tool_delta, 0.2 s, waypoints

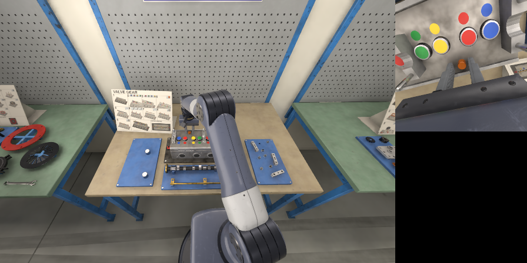R -49 658 591, 0 100 -1, -100 0 -1, 30. Base. Head 0 48. Camera 778, 0 74 67, 100 0 0

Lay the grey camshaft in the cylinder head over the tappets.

R500500500500500500502 B500500500 E497497
